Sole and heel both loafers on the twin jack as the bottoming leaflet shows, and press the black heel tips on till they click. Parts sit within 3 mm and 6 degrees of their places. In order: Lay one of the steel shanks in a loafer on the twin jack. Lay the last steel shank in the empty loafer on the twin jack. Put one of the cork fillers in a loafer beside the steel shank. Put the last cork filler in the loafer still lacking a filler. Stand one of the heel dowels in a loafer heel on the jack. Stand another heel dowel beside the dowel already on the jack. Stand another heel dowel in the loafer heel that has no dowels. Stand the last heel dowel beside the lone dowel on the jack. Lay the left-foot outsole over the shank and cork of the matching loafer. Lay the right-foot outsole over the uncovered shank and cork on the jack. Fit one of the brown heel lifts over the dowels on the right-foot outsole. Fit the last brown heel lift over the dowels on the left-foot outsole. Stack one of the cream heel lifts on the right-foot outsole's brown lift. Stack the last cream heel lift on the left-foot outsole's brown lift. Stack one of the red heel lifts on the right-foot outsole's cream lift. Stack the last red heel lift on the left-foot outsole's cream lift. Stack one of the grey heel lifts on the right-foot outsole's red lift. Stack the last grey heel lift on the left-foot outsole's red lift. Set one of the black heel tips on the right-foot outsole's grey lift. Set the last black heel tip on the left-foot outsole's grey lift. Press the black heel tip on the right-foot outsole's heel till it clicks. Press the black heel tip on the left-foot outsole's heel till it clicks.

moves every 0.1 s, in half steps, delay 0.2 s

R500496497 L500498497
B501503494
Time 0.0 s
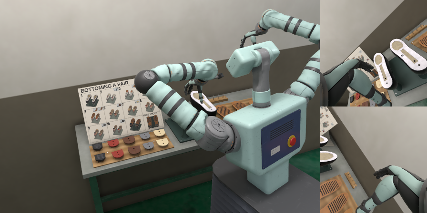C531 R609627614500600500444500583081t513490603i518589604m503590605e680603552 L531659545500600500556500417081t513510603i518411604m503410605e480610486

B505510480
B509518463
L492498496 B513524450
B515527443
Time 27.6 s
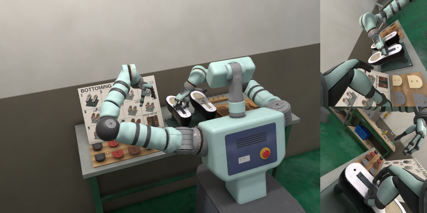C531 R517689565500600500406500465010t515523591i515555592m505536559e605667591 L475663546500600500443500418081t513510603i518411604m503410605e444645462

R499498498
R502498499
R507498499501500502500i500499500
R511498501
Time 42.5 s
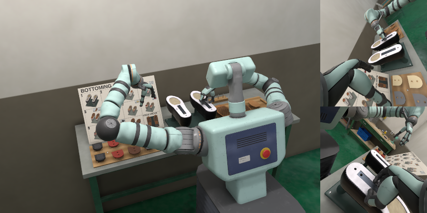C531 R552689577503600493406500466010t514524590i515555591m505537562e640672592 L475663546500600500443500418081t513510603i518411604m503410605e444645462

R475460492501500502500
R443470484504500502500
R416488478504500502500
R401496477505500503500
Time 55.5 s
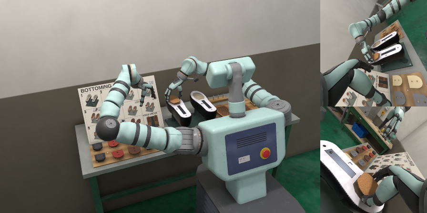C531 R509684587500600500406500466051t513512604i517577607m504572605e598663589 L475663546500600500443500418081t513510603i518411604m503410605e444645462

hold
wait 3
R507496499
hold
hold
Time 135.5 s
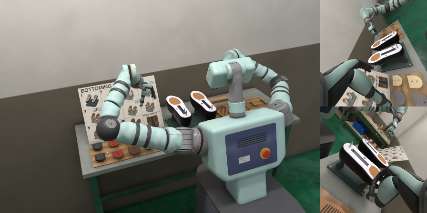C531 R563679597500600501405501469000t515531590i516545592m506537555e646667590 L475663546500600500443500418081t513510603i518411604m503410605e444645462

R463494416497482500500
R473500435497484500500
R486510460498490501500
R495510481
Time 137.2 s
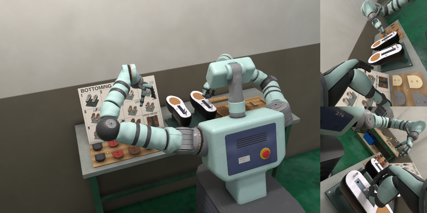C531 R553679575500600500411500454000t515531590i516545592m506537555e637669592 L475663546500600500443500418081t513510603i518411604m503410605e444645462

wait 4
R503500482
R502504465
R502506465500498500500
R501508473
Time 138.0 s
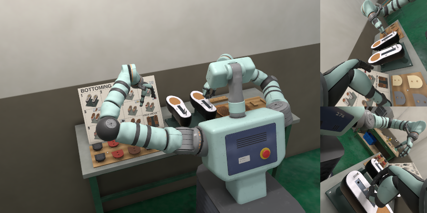C531 R553679572500600500411500454000t515531590i516545592m506537555e636669592 L475663546500600500443500418081t513510603i518411604m503410605e444645462

R501508486
R501506494
R502504499
R502504499
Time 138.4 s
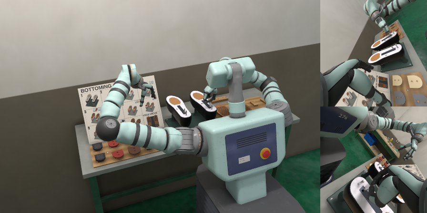C531 R553681568500600500412500453000t515531590i516545592m506537555e636671592 L475663546500600500443500418081t513510603i518411604m503410605e444645462

R502504499
R502504499
R502506499
R503508497
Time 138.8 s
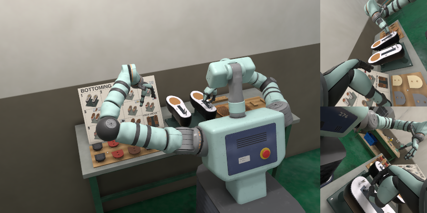C531 R553683568500600500412500453000t515531590i516545592m506537555e636672592 L475663546500600500443500418081t513510603i518411604m503410605e444645462

R506510498
R506510498
R504506499
hold
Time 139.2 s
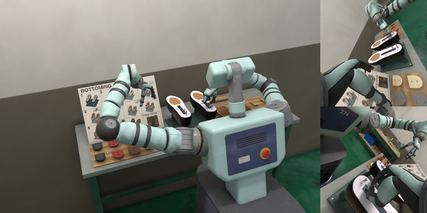C531 R553685568500600500412500453000t515531590i516545592m506537555e637674592 L475663546500600500443500418081t513510603i518411604m503410605e444645462

hold
hold
Rt500502500i500498499
Rt500499500i500499500
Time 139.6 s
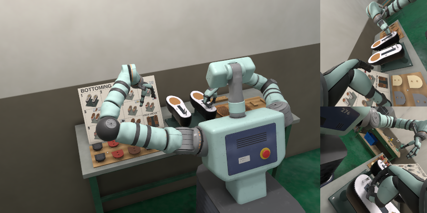C531 R554686568500600500412500453000t515531590i516545592m506537555e637674592 L475663546500600500443500418081t513510603i518411604m503410605e444645462

Ri500501500
Rt500498500i500502500
Rt500498500i500503500
Rt500497500i500503500
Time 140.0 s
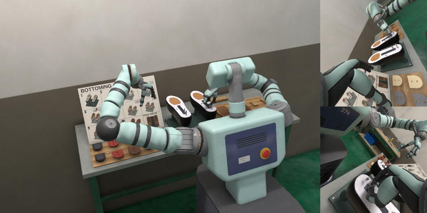C531 R554686568500600500412500453000t515529590i516546592m506537555e637674592 L475663546500600500443500418081t513510603i518411604m503410605e444645462

Rt500496500i499506500m500500503
Rt500498500m500500505
Rm500500505
Rm499500504
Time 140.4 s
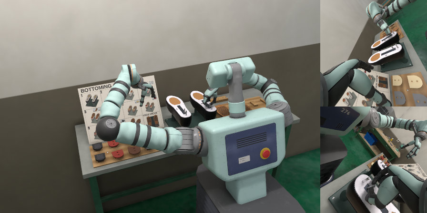C531 R554686568500600500412500453006t515525590i515552592m506537557e637674592 L475663546500600500443500418081t513510603i518411604m503410605e444645462

R502484499
R504462499m500500502
R516450507
R540452524500502500500m500500501
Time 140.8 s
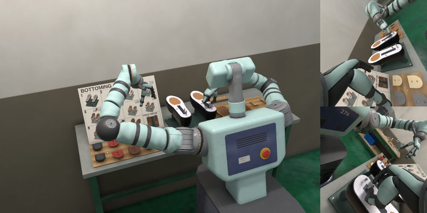C531 R554683568500600500412500453007t515526590i515553592m505536561e637672592 L475663546500600500443500418081t513510603i518411604m503410605e444645462

R564466541500504500500
R581486550500506500500
R588504555500506500500
R588518555502506499500
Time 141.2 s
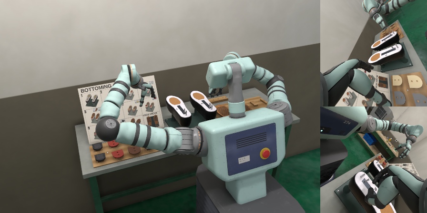C531 R566676576499600500410499456007t515526590i515553592m505536562e649668589 L475663546500600500443500418081t513510603i518411604m503410605e444645462

R585530555502506499500
R580542551500504497500e570516459
R577552548500504497500
R575556548500504497500
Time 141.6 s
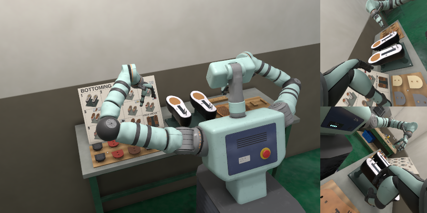C531 R584682588499600500409499459007t515526590i515553592m505536562e667670580 L475663546500600500443500418081t513510603i518411604m503410605e444645462

R575558548502504499500
R573558546502506499500
R573560546
R573560546500504497500
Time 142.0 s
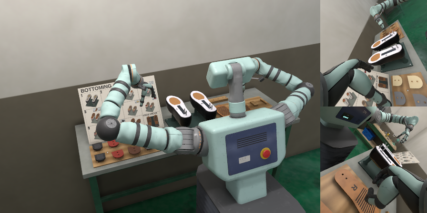C531 R600695599499600500407499463007t515526590i515553592m505536562e678671570 L475663546500600500443500418081t513510603i518411604m503410605e444645462

R567556541500504497500
R556552534502504499500
R539548523
R520538509
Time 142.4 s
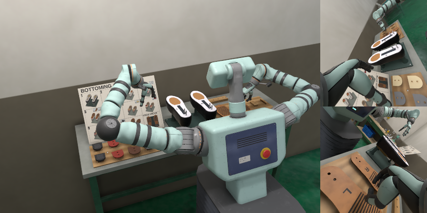C531 R614708608499600500406499465007t515526590i515553592m505536562e683672565 L475663546500600500443500418081t513510603i518411604m503410605e444645462

R506524501
hold
R500500497
hold
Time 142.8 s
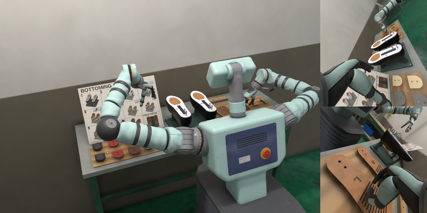C531 R617714610500600500406500465007t515526590i515553592m505536562e684673564 L476663546500600500443500418081t513510603i518411604m503410605e444645462

hold
hold
hold
R499496496
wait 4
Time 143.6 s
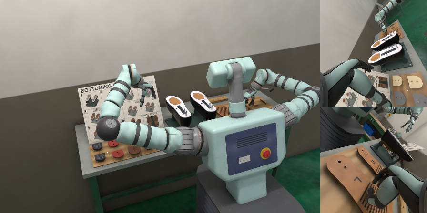C531 R617714610500600501406500465007t515526590i515553592m505536562e684673564 L475663546500600500443500418081t513510603i518411604m503410605e444645462

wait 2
Rt500499501i499502501m500500501
Rt500494507i499509508m500501508
Rt500481513i499521513m499512529
Rt499471513i502530511m498531540
Rt500472507i503526504m499549533
Rt498482501i503512500m500538516
Rt498491498i502505499m500524502
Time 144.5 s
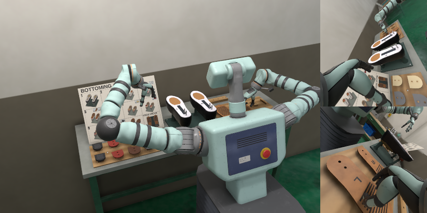C531 R617714610500600501406500465051t515503605i515580606m504553598e684673564 L475663546500600500443500418081t513510603i518411604m503410605e444645462

Rm500512499
hold
R499506498500502500500i501501500m500503500
R499520498498502501500
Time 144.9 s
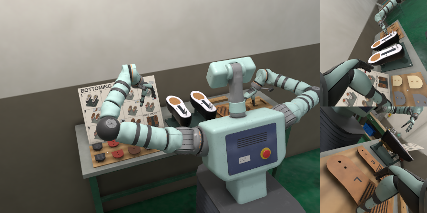C531 R617714610500600501406500465081t513490603i517588605m504588605e684673564 L475663546500600500443500418081t513510603i518411604m503410605e444645462

R499528498
R499524498t500501500
R500516497
hold
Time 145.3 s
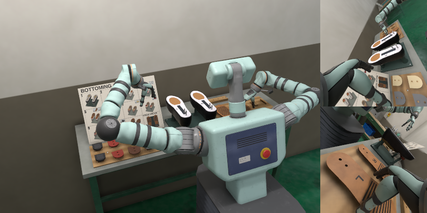C531 R616719610500600500406499466081t513490603i518588605m504589605e684676565 L475663546500600500443500418081t513510603i518411604m503410605e444645462

hold
hold
Rt500509501i500494501m500495500
hold
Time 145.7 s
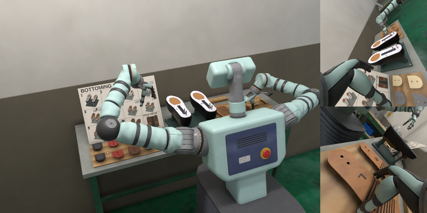C531 R616721610500600500406500466081t513491603i518588604m504589605e684676564 L475663546500600500443500418081t513510603i518411604m503410605e444645462

Rt500508501i500494501m500495500
Rt500501500i500496500m500495500
Rt500505501i500498500m500499500
Rt500512501i500495501m500497500
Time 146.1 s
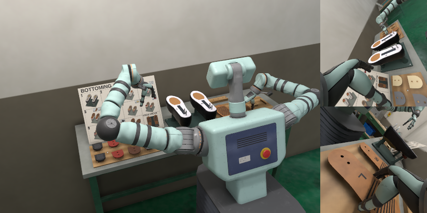C531 R616721610500600500406500466074t513497604i518582606m504585605e684676564 L476663546500600500443500418081t513510603i518411604m503410605e444645462

Rt500520501i499492501m500496500
Rt500519501i499490502m500494501
R499484498t500518500i499489501m500493500
R493462498
R477442490i500488501
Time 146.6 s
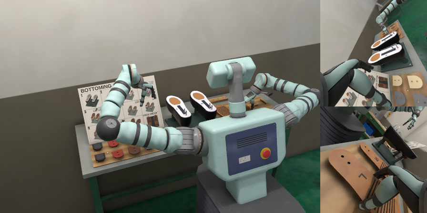C531 R616720610500600500406500466071t513500605i518582606m504585605e684676564 L476663546500600500443500418081t513510603i518411604m503410605e444645462

R454432481
R436430475
R427430474
R427430474
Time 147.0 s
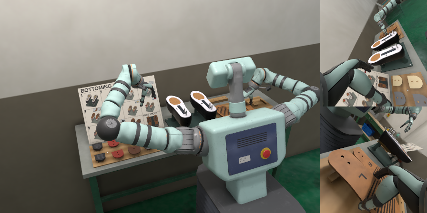C531 R609708607500600500406500466071t513499604i518581605m503584605e680673568 L476663546500600500443500418081t513510603i518411604m503410605e444645462

R430430474
R429432473
R429432473
R427432474
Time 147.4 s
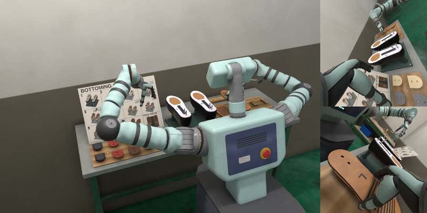C531 R593694602500600500406500466071t513499604i518581605m504584605e671672577 L475663546500600500443500418081t513510603i518411604m503410605e444645462

R425436473
R421444472
R416456470
R412468468
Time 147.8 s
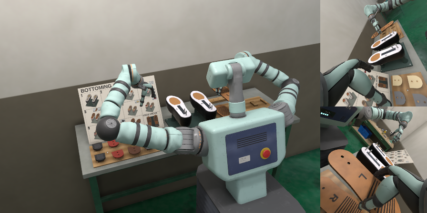C531 R576680597500600500406500466071t513499604i518581605m504584605e656668586 L475663546500600500443500418081t513510603i518411604m503410605e444645462

R408482466
R406490466e411504520
R407496467
R407498465
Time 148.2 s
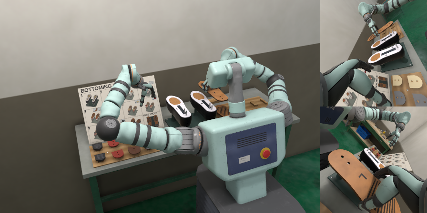C531 R556674590501600500406501466071t513499604i518581605m504584605e637666592 L475663546500600500443500418081t513510603i518411604m503410605e444645462

R407498465
R407498467
R408498469
R414498469
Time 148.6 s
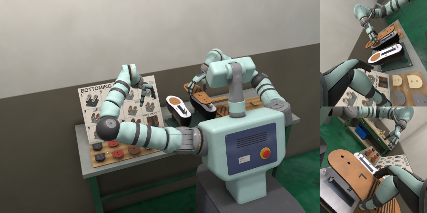C531 R535674582501600500406501466071t513499604i518581605m504584605e617664593 L475663546500600500443500418081t513510603i518411604m503410605e444645462

R426498472
R447504482
R471510490
R489510496t502518501m500493501
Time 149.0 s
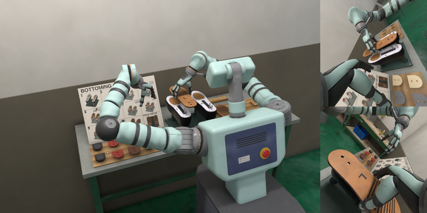C531 R516674576501600500406501466071t513499604i518581605m504584605e602662590 L475663546500600500443500418081t513510603i518411604m503410605e444645462

R499504498
hold
hold
hold
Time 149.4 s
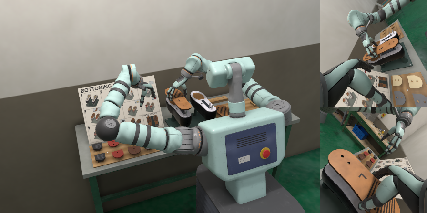C531 R513676575500600500406500466071t514499605i518581605m504584605e600663589 L475663546500600500443500418081t513510603i518411604m503410605e444645462

hold
hold
R506496501t500518500
hold
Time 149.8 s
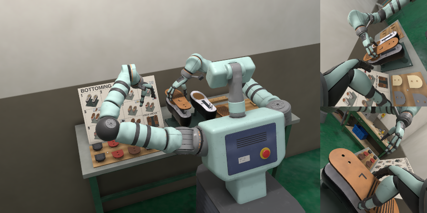C531 R513676575500600500406500466071t514499605i518581605m504584606e600663589 L475663546500600500443500418081t513510603i518411604m503410605e444645462

hold
hold
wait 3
R506504498504500502500
R507512497505498503500t499518500
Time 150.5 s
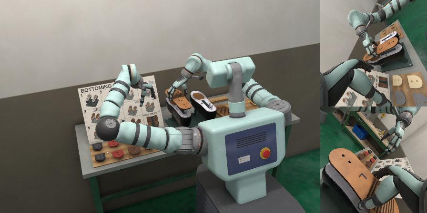C531 R514676576500600500406500466071t514499605i518581605m504584606e601663589 L475663546500600500443500418081t513510603i518411604m503410605e444645462

R505512496
R503510497
R503510497
R502510499
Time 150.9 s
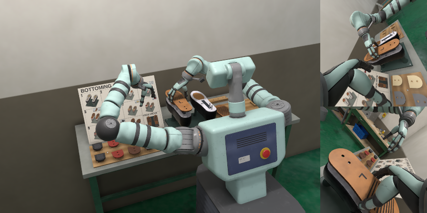C531 R514680575498600502406499465071t513499605i518581605m504584606e602665590 L475663546500600500443500418081t513510603i518411604m503410605e444645462

R502510499
R504510499
R504504499
hold
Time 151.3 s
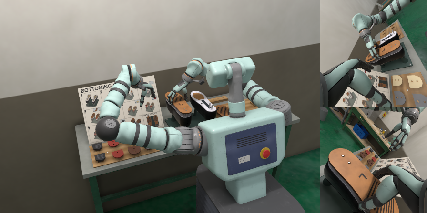C531 R514683575498600502406499465071t513499605i518581605m504584606e603667590 L475663546500600500443500418081t513510603i518411604m503410605e444645462

hold
R503504497
R503514497
R502516499
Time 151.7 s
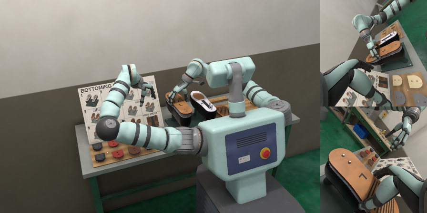C531 R514684575498600502406499465071t513499605i518581605m504584606e603668590 L475663546500600500443500418081t513510603i518411604m503410605e444645462

R502512499
R503506497
hold
hold
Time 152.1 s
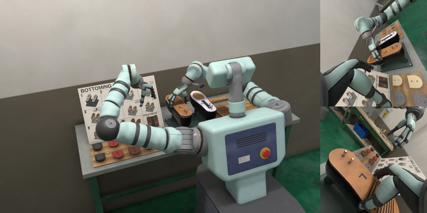C531 R514687575498600502406499465071t513500605i518581605m503584606e603670590 L475663546500600500443500418081t513510603i518411604m503410605e444645462

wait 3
Rt500509501i500494501m500496500
Rt500499500i500499500m500499500
Ri500501500m500501500
Rt500499500i500502500m500502500
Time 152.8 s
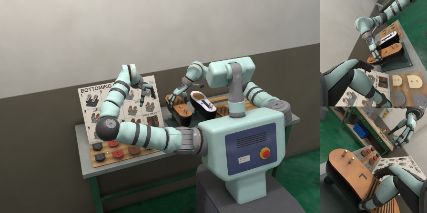C531 R514687575498600502406499466072t512499605i518582605m503585605e603670590 L475663546500600500443500418081t513510603i518411604m503410605e444645462

R504498499501500502500t500499500i500502500m500503500
Rt500498500i500502500m500503500
R502496499t500493499i500504499m500503500
R502496499i500504499
